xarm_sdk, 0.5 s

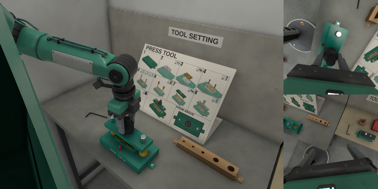R 453 -154 299, 29 31 -91, 73 -69 0, 110. L 367 312 120, 1 0 -100, 92 38 1, 47. Base. Camera 150 -91 555, 47 68 -56, 82 -57 0
right.set_servo_cartesian([452.9, -153.5, 299.4, 179.8, -24.9, 46.7])
right.set_gripper_position(850)
left.set_servo_cartesian([367.2, 312.1, 120.0, 179.3, 0.4, 112.5])
left.set_gripper_position(360)
base.move(0.0, 0.0, 0.0)

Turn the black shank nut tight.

right.set_servo_cartesian([452.6, -153.6, 299.7, 179.9, -25.0, 46.7])
left.set_servo_cartesian([368.4, 311.4, 119.5, 179.2, -1.2, 45.9])
left.set_gripper_position(251)
base.move(0.0, 0.1, 0.0)
